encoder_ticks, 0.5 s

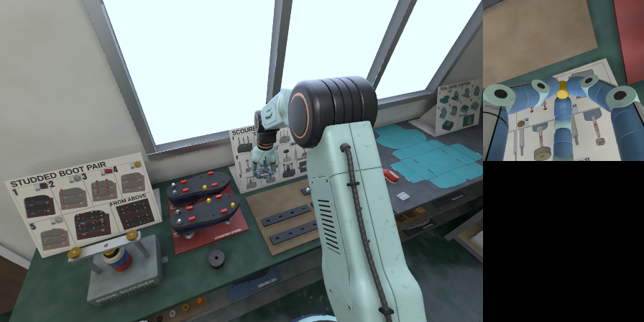R joints 10 38 87 1 50 -49, 551 -96 162, 0 0 -100, 78 63 0, 10, tips 0 -13 146, 10 6 146, -12 6 146. Torso joints 309. Base. Camera 48 181 767, 69 -26 -68, -35 -94 0
2159,2477,3036,2062,2622,1485,10,0,-13,146,10,6,146,-12,6,146,309,0,0,2048

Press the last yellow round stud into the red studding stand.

2060,2523,2897,2055,2713,1546,0,0,-5,141,-3,-2,138,0,0,139,309,0,0,2048
